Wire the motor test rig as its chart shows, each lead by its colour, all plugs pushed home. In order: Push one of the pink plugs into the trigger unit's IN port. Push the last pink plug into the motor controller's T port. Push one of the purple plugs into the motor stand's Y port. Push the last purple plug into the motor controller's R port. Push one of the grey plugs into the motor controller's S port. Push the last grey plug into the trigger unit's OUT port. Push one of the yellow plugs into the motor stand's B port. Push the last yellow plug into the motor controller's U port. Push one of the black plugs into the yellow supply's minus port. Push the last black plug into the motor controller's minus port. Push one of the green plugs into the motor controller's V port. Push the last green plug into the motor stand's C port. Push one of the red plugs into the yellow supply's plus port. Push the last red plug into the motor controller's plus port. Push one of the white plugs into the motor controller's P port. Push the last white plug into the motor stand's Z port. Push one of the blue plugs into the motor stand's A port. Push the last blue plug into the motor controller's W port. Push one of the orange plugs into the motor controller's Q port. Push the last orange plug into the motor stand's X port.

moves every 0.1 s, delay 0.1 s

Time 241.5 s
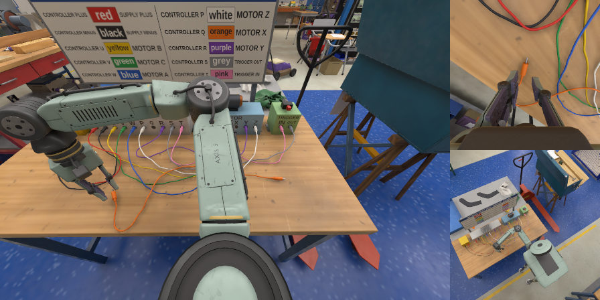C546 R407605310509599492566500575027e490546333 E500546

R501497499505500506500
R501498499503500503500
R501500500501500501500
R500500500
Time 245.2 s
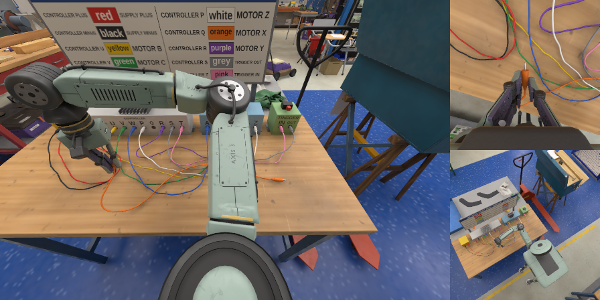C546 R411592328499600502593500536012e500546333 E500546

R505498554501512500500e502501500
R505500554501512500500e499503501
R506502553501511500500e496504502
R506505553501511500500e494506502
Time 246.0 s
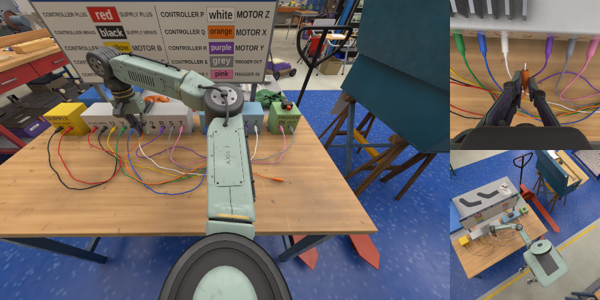C546 R416597371500600501600500503012e497550335 E500546

R501521509
R499511503
hold
R500500500
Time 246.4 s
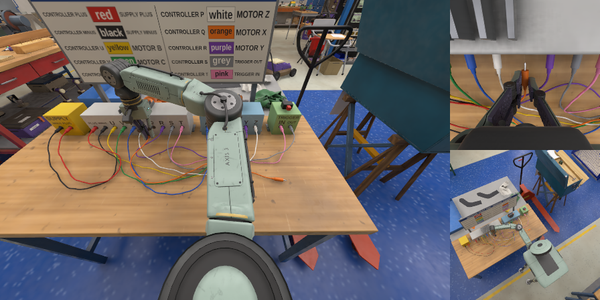C546 R417604375501600502600499500012e498555336 E500546

hold
R500500501
R499499505
R499499510
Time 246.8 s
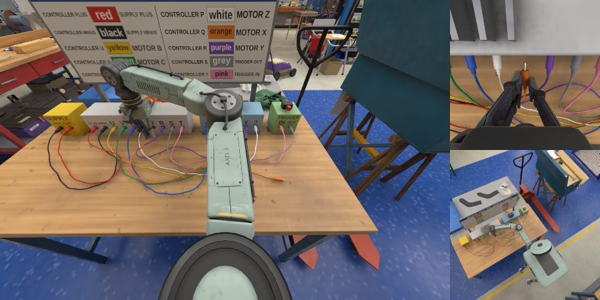C546 R417604376500600502600500500012e498555336 E500546

R499500511
R499500508
R500500507
R500500508
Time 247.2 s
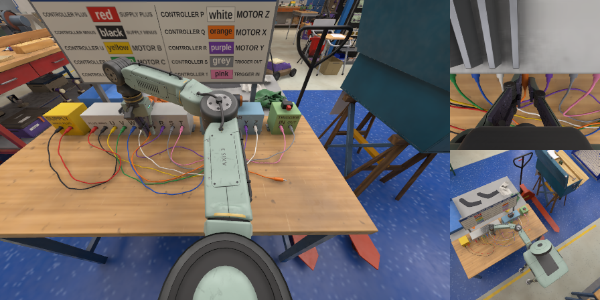C546 R417604380500600501600500500012e495556336 E500546

R500500510
R501501512
R501501512501500500500
R501501512
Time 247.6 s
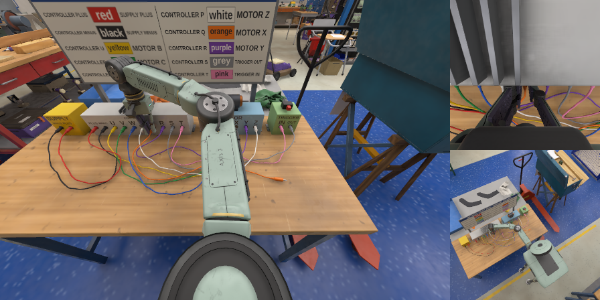C546 R417604383500600500600500501012e493556336 E500546

hold
R501501506
R501501503
R501501499
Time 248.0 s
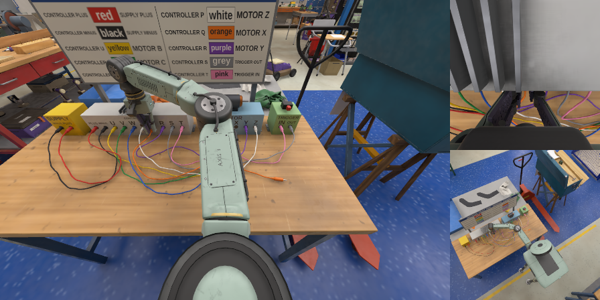C546 R417604384501600500600499501012e491557336 E500546

R501501498
hold
hold
R501500499499500500516
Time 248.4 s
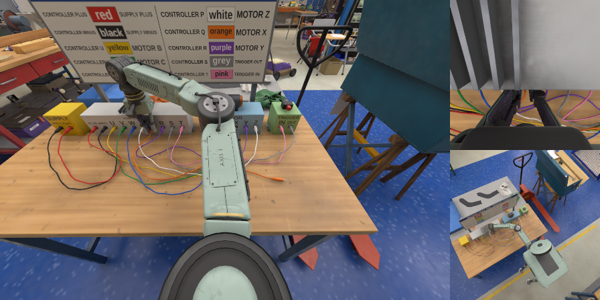C546 R417604384500600502600500501012e493556336 E500546

hold
hold
hold
hold
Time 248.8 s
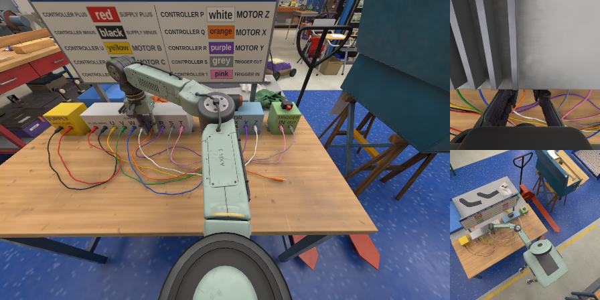C546 R417604384500600501600500501028e493557336 E500546

hold
R500494498e501493498
R500484496
R507476490500504500500
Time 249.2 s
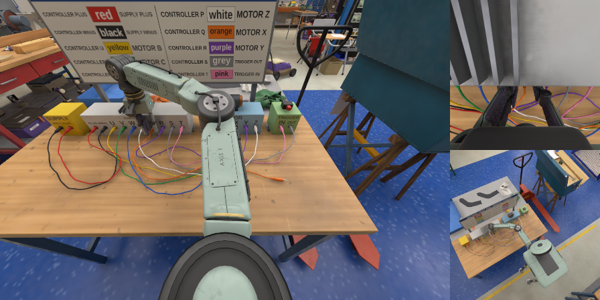C546 R417602383500600501600500501028e493555336 E500546

R519474482500509500500
R532479477500514500500
R541485475500517500500e548484492
R547492476500519499500e552486488
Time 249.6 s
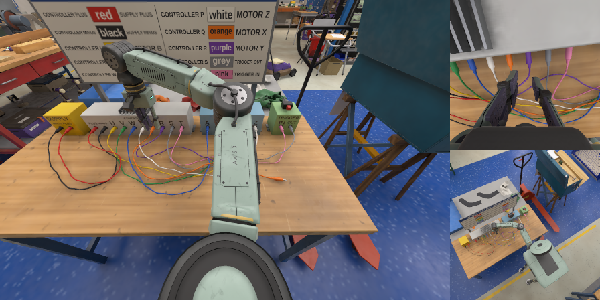C546 R427592375500600502599500485028e503550334 E500546

R550496478499519499500e552491486
R551499479499519500500e552494483
R551500479499520500500e550494480
R551500479499520500500e548494476
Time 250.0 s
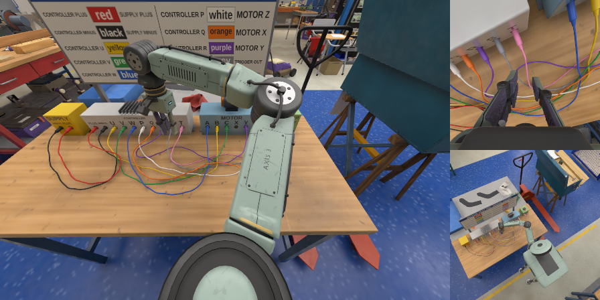C546 R448591365501600503591501458028e526545328 E500546

R552500479499520500500e547495473
R552500479498519500500e544496470
R552500480499519499500
R551500480499520499500
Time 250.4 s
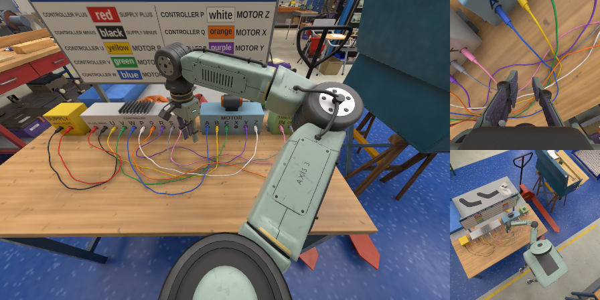C546 R471590356501600502574501433028e547542316 E500546

R551500479499520500500
R552500479499519500500e536499458
R552500479499519499500e533498455
R552500479499520499500e530501454
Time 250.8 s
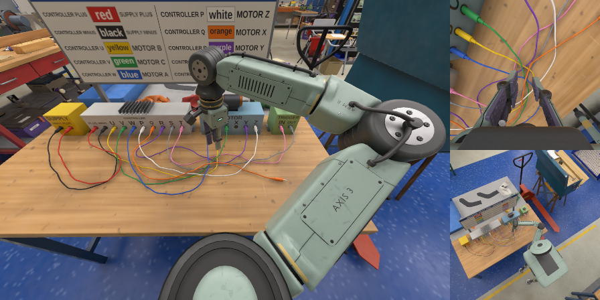C546 R493590347502600502552501414028e565542299 E500546

R551500479499520500500e527503453
R551500479499519500500e524504451
R551500479499519499500e520505451
R550502480500519499500e516506452
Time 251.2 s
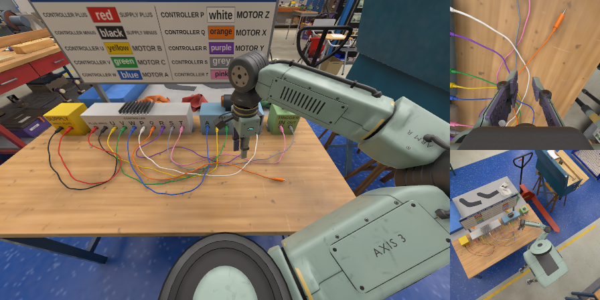C546 R515590337502600501524500403028e577543277 E500546

R550505481500520500500e513507452
R545510482499518500500
R540516483499517499500
R531517487500514499500
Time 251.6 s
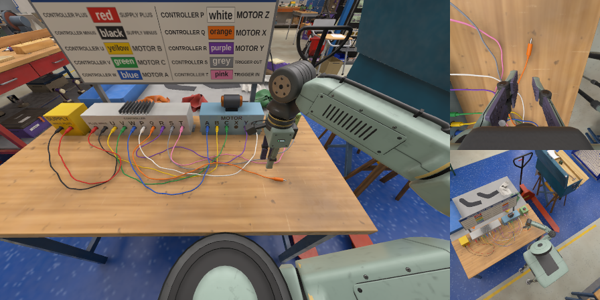C546 R536594329502600500496500400028e583547256 E500546

R522514491500510499500
R512509494499505500500
R504504498500502500500
hold
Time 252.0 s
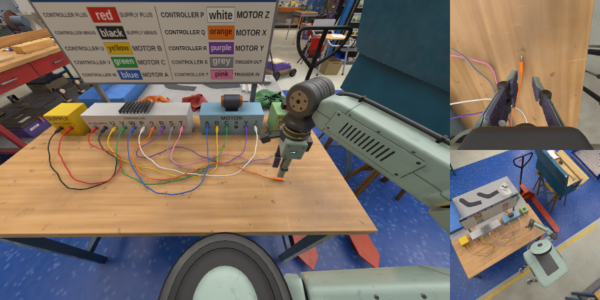C546 R544599325502600499483500401028e585551247 E500546

hold
R501507502
R502516503499500499496
R503523504e502506503
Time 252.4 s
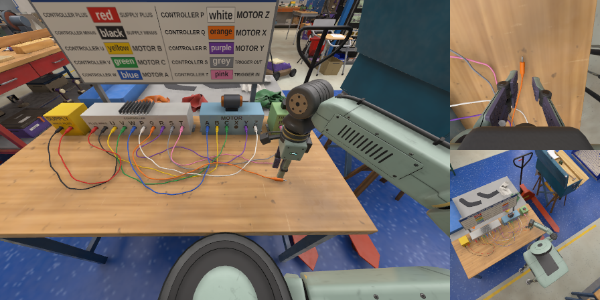C546 R545601326503600500483500401028e585552247 E500546

R502524504500501500500
R501522503
R501517501
R500513500
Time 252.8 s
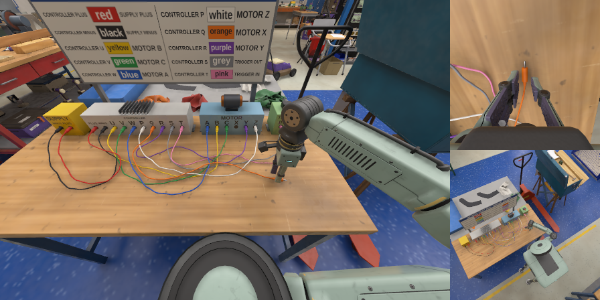C546 R546611327503600499482499402024e586556248 E500546

R500509500
R500505500
hold
hold
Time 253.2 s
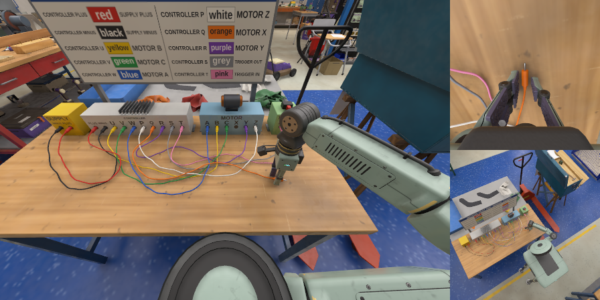C546 R546614327503600499482500402024e587558248 E500546

R500500500500500500476
hold
hold
hold
hold
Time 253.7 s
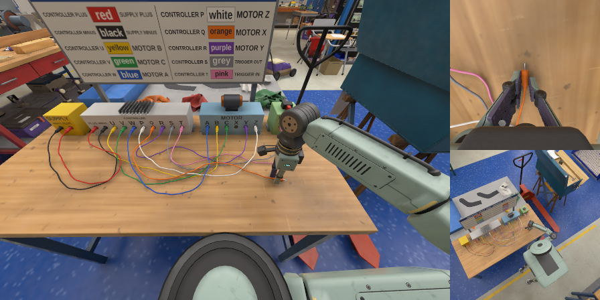C546 R546614327503600499482500402013e587558248 E500546

hold
hold
hold
hold
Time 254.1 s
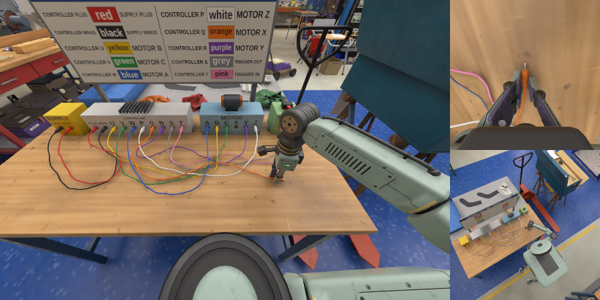C546 R546614327503600499482500402012e587558248 E500546

hold
R496489501500497500500
R492478502500494500500
R490472506500489500500
R489472510500484500500e496487515
